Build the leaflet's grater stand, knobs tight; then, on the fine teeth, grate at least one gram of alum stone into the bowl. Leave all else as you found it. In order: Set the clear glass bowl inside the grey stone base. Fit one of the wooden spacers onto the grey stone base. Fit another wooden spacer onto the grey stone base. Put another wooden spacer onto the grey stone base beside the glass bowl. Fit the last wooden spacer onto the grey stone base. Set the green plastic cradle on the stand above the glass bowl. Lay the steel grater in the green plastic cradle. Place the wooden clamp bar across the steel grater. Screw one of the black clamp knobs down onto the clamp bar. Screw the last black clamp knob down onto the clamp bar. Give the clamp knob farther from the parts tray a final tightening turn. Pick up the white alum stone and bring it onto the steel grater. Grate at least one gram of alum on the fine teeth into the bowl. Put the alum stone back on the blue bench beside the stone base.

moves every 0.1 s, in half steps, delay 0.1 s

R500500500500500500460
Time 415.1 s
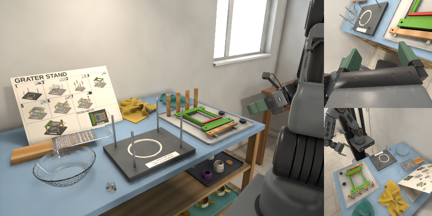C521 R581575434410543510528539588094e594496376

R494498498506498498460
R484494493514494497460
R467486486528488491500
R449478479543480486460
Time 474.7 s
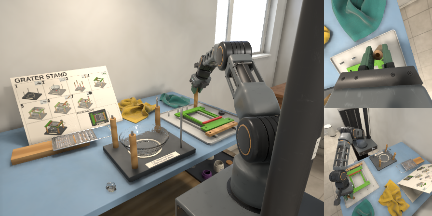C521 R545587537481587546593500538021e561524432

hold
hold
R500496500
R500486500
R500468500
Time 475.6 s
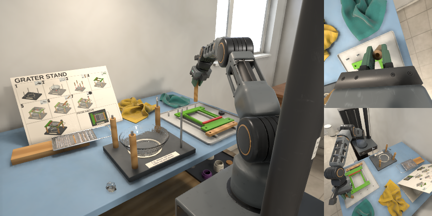C521 R545575536481587546592500539020e561521430

R479442435496478496500
R475454411494470496500
R471462392492464496500
R468466382492460496500
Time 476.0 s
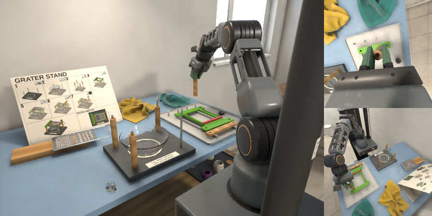C521 R541563520476589539584498555020e560509419

R466468380494458496500
R466470378494456498500
R466470378494458498500
R468468378496458500500
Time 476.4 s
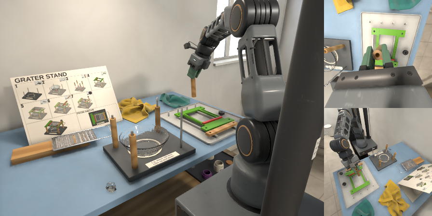C521 R534556494468591527562499578020e561496400

R468468378496458500500
R466468378496456502500
R466466378496456504500
R468466380498458504500
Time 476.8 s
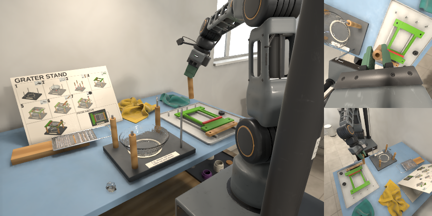C521 R527548467461591514534500594020e562489380

R468468380500458506500
R466468378500458506500
R468468380500458508500
R471474392500462508500
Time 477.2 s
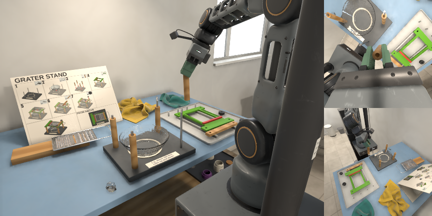C521 R521542444455589503508501600020e566488361

R477484411500470508500
R483496439500478506500
R490502465500486504500
R495504484
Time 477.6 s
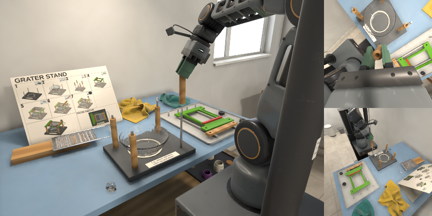C521 R516539423451587492484500599020e571490349

hold
hold
hold
R500502500
R498508498
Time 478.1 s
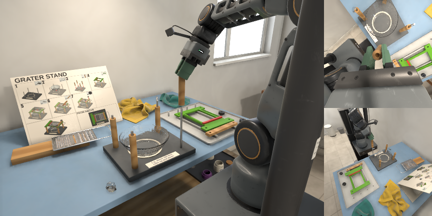C521 R515539422451586491482500598020e572490348

R498510498
R500510498
R500510500
R500510500
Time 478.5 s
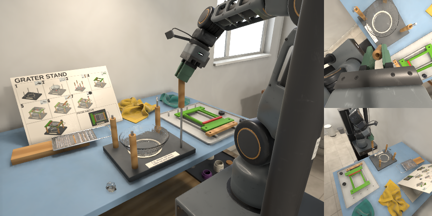C521 R515541421450586491482500598020e572490348

R500510500
R500508500
R500508500
R500508500
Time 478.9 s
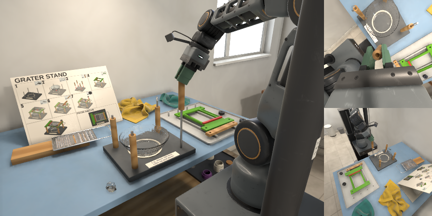C521 R515543422451586491482500598020e572490348

hold
hold
R500512500
R500530500
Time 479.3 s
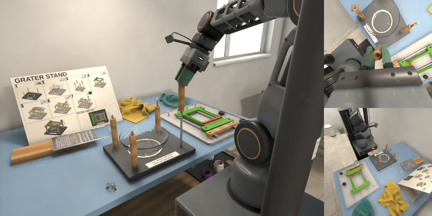C521 R515545422450586491482500598020e572490348

R500554500
R500572500
R500586500
R500592500
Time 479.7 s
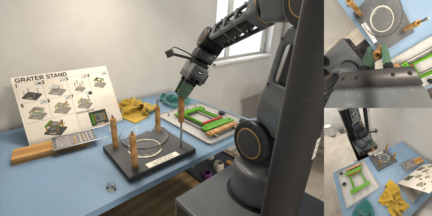C521 R515558422451586491482500598020e571490351

R500590500
R500586500
R500572498
R500556498
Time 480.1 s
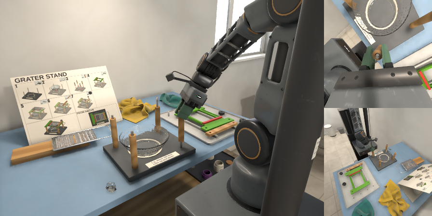C521 R515577422450586491483500598020e567488359

R500532498
R498516498
hold
hold
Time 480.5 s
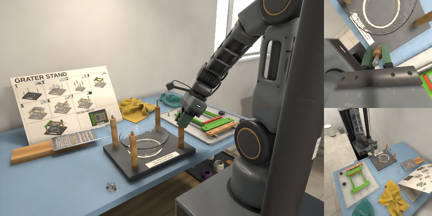C521 R515583422450586492483500599020e565488364

R500500500
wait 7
R500500500500500500520
hold
hold
hold
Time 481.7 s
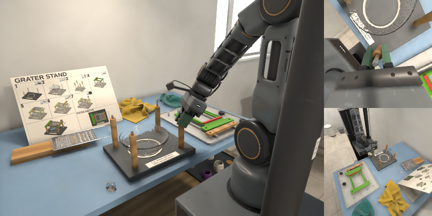C521 R515583422450586491483500598021e565488364

hold
hold
hold
R500496500
R500490500
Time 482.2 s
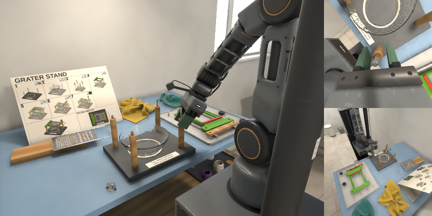C521 R515583422450586491483500598040e565488364

R502472500
R504452500
R512440507502496498500
R517438519506488496500
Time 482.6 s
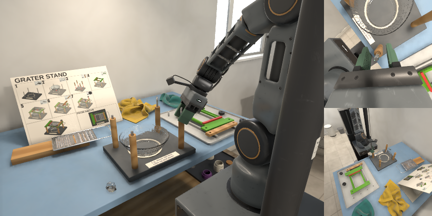C521 R516577422450586491483500598040e567488360

R526448541512476495500
R535466564518464493500
R546482586524454491500
R553496601529444487500
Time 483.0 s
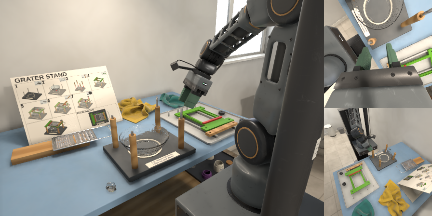C521 R521565430455589491466492594040e566488360

R557504607529436485500
R557508609529434485500
R555518607527436487500
R553530603525434485500
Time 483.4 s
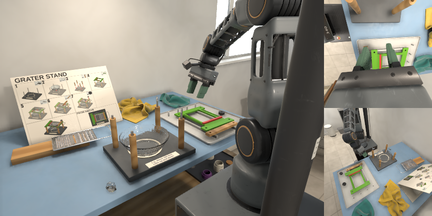C521 R533565453467594493427479565040e563489379

R551546599523432485500
R549560595519432485500
R549568593517432483500
R547572593517430483500
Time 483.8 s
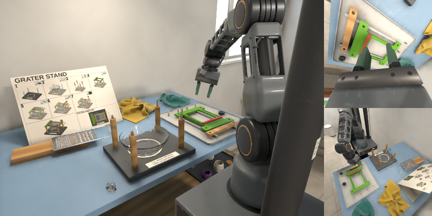C521 R545574475480598495403481517040e562495399

R546572588515432485500
R546574586511434485500
R538568576507444486500
R529560558507456488500
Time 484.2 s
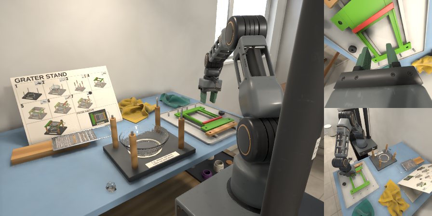C521 R555590495493600498406493465040e562508418

R518548539504470492500
R509532520502484496500
R504518508502494498500
hold
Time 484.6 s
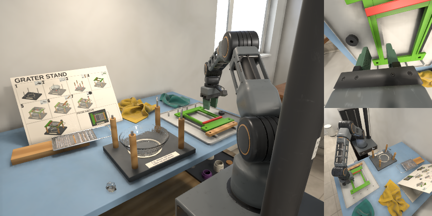C521 R560600504500600499417499444040e563517427

hold
hold
R498510498
R498522496
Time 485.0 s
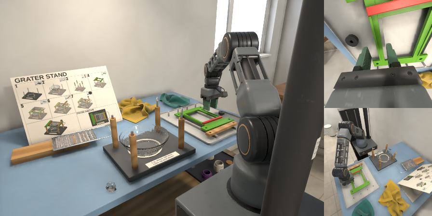C521 R560601504500600500418500443040e563517427

R498534496
R498542494
R500536496
R500522498
